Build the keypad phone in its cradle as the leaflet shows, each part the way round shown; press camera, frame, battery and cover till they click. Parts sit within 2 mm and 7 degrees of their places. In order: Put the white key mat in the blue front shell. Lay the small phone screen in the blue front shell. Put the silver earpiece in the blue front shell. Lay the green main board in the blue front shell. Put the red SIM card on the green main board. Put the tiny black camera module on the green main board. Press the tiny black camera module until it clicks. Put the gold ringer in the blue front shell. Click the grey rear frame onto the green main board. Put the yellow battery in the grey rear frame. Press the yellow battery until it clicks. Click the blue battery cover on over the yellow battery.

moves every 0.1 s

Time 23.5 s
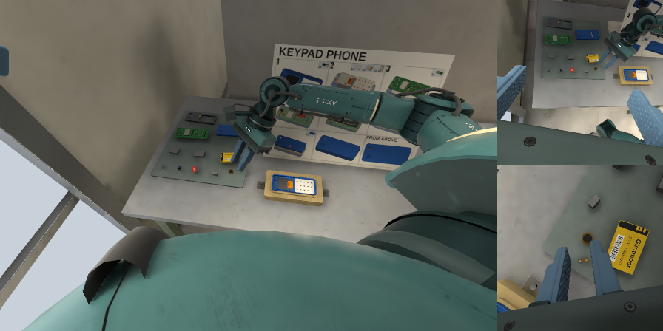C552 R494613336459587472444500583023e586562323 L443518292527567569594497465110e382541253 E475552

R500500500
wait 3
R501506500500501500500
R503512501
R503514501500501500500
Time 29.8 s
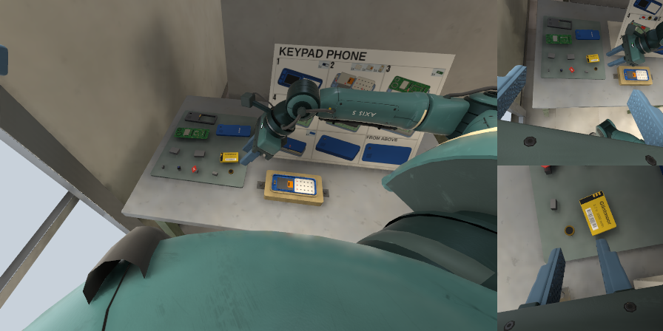C552 R496606340447584506513501599040e601556315 L443518292527567569594497465110e382541253 E475552

R460500531501498503500
R460500531501499503509
R460500531501499504500
R461500531501498504503
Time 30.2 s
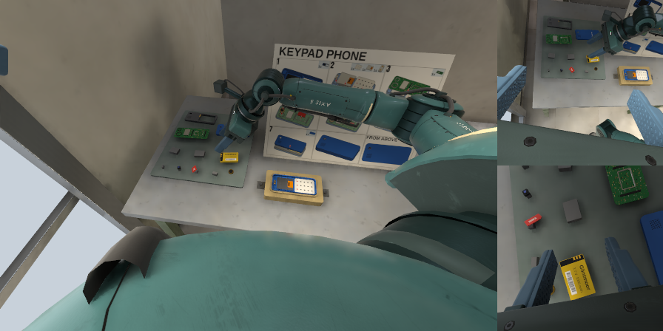C552 R479606353443582505510501599056e584563324 L443518292527567569594498465110e382541253 E475552

R460499532501498503500
R461500531501499503500
R462502530501500503500
R464503529501500502500
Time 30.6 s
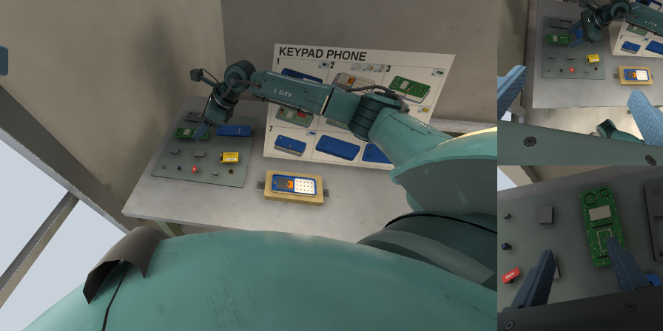C552 R462607366440580504508501600056e565565329 L443518292527567569594498466110e382541253 E475552

R470506524501500502500
R477509519
R487511512
R494509506
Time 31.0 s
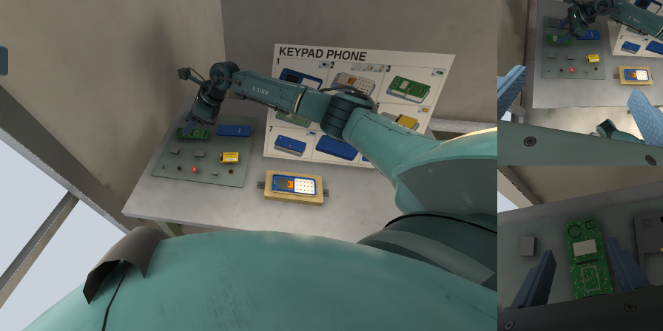C552 R453610373439579504508501600056e551566330 L443518292527567569594497465110e383541253 E475552

R499507502
R500504501
hold
hold
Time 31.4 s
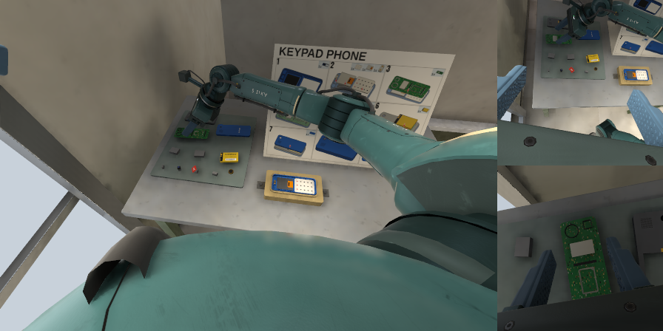C552 R453612374439579505508500600056e550567330 L443518292527567569594497465110e382541253 E475552

R500505500
R500510501
R499511501
R500509500
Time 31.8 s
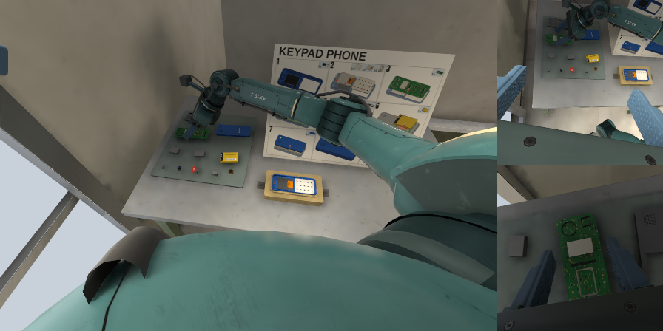C552 R452615374439579505508500600056e549568329 L443518292527567569594497465110e382541253 E475552

R500506500
R500503501
R500501500
hold
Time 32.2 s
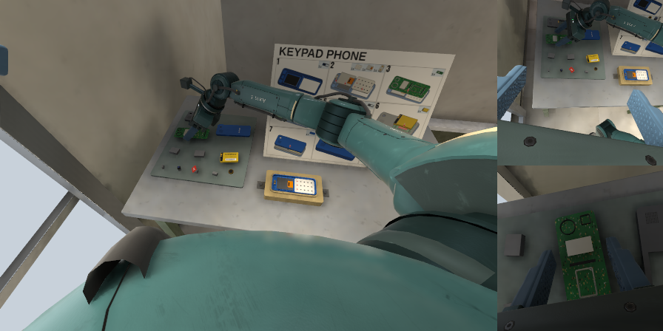C552 R452617374439579505508500600056e549569329 L443518292527567569594497465110e382541253 E475552

hold
R500500500500500500487
hold
hold
hold
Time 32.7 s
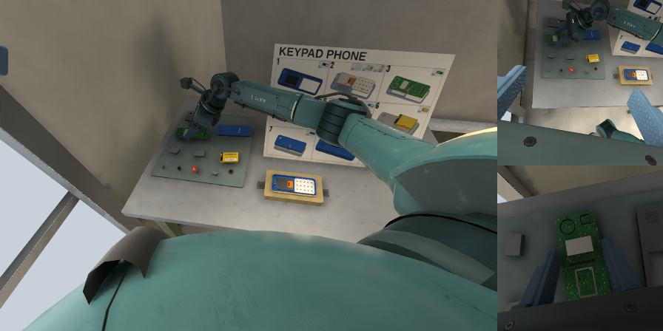C552 R453617374439579505508500600046e549569329 L443518292527567569594497465110e382541253 E475552

hold
hold
R500492500500500500497
R502484498
R511478492
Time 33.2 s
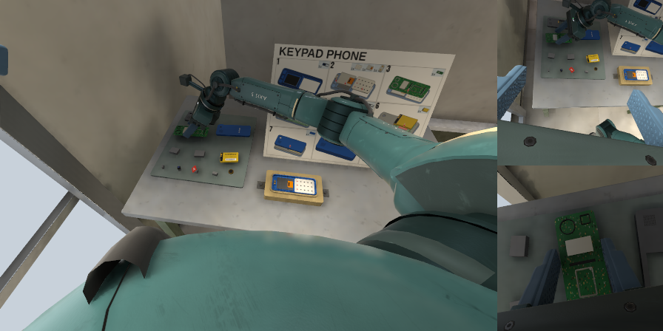C552 R453613373438579505508500600046e550567330 L443518292527567569594497465110e382541253 E475552

R522477484
R531483476500501500500
R537491470
R540497468
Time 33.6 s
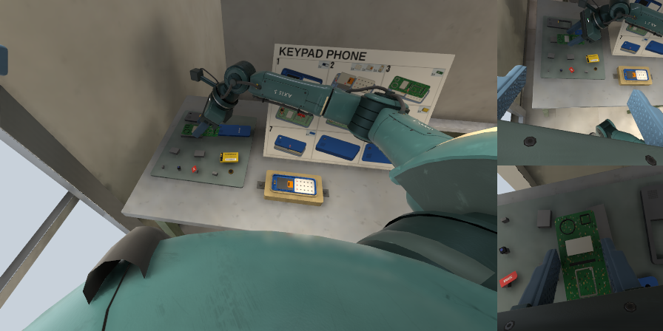C552 R465606364439579506509499600046e567566329 L443518292527567569594497465110e382541253 E475552

R541499467499501500500
R541500468
R541501468500501500500
R542501469e545485479
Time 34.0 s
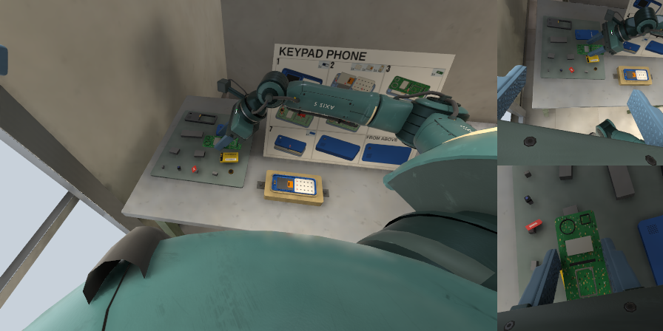C552 R483606350439579507511499599046e588563321 L443518292527567569594497465110e382541253 E475552

R543500470499501499500
R543501472499501499500
R544501472
R545501473500501500500
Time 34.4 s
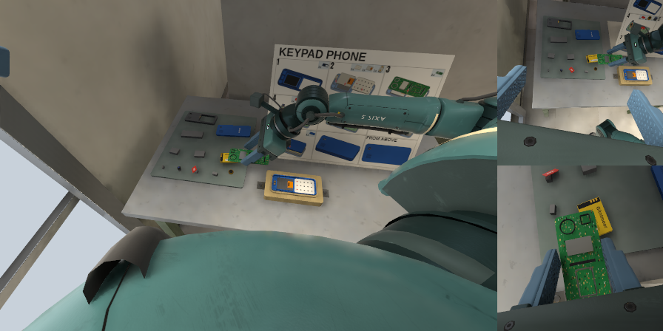C552 R502606338439579508513500599046e607554310 L443518292527567569594497465110e382541253 E475552

R545501474
R544502475
R541503478
R535507481
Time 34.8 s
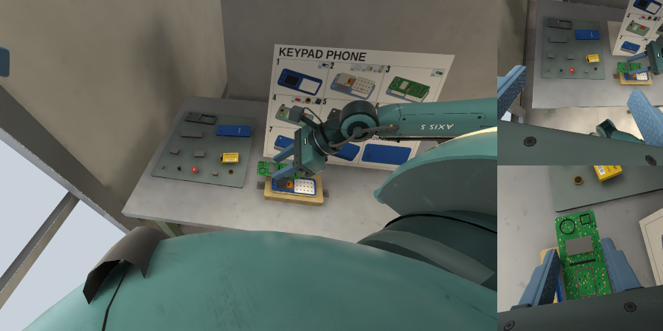C552 R521607327439579509514500599046e620538295 L443518292527567569594497465110e382541253 E475552

R527509485
R517510491
R507509496
R503507498
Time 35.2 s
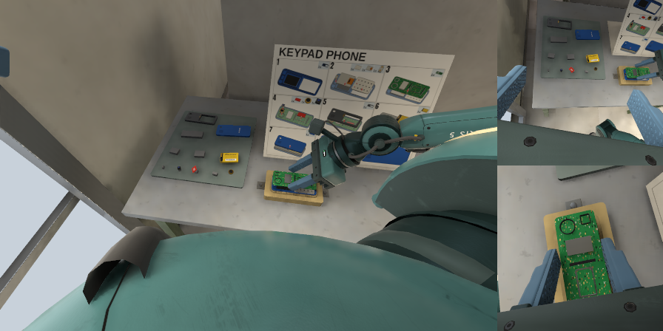C552 R529610322439579508514500599046e623531290 L443518292527567569594497465110e382541253 E475552

R501504499
R501502500
R500501500500501500500
hold
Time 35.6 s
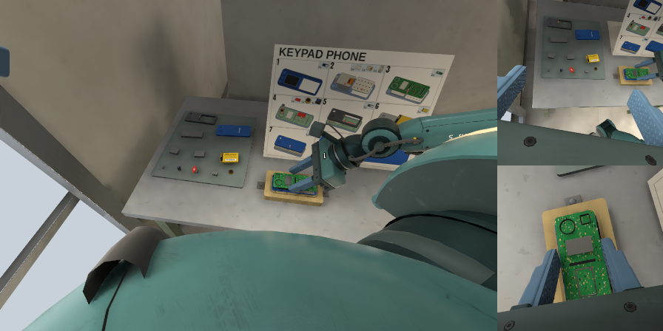C552 R529612322439579509514500599046e623532290 L443518292527567569594497465110e382541253 E475552

hold
R500502500
R500504499
R500504499
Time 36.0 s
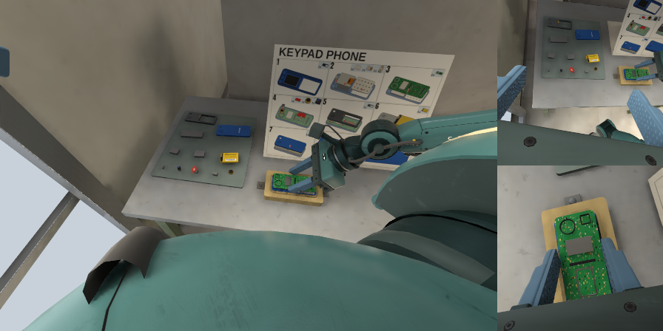C552 R529612322439579509514500599046e622532290 L443518292527567569594497465110e382541253 E475552

R500503500
hold
hold
hold
R500500500500500500506
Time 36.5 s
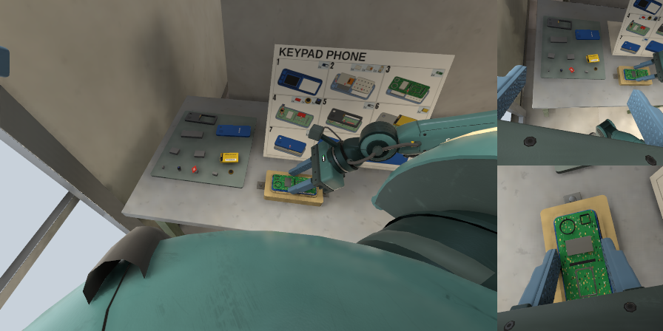C552 R529613322439579509515500599046e622532290 L443518292527567569594497465110e382541253 E475552

hold
hold
hold
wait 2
R498492500
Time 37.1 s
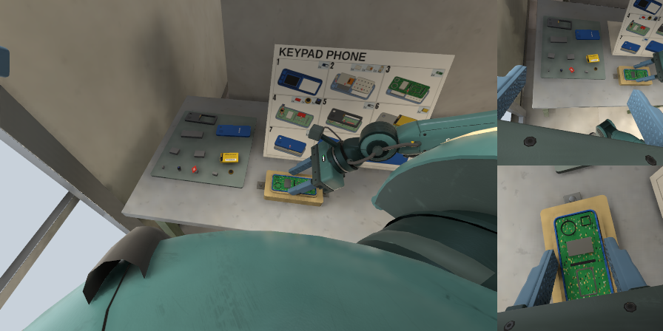C552 R529613322439579509515500599052e622532290 L443518292527567569594497465110e382541253 E475552

R494485501500501499497
R482485502500505496507
R470488504501510494495
R464491507501513492500
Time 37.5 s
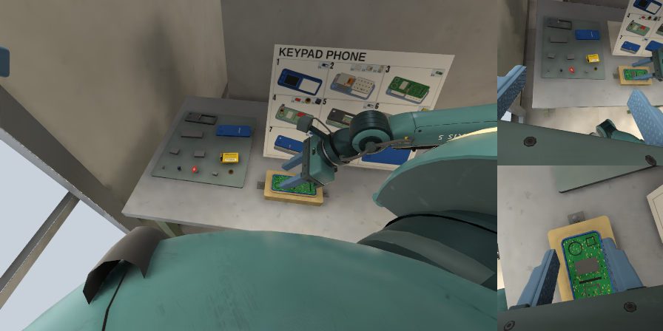C552 R522607323444582514522498598044e620538295 L443518292527567569594497465110e382541253 E475552

R463495508502515491496
R465498508502516491500e458549542
R467500507502517491495e449544541
R468500506502517490500
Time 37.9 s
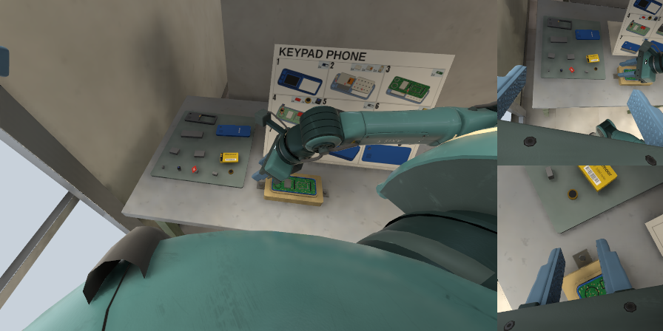C552 R506606327460588528543491590035e604558312 L443518292527567569594498465110e382541253 E475552

R469501506502516490496
R470501506502516490500
R471501505502516490496
R469500505502516490500e434505521
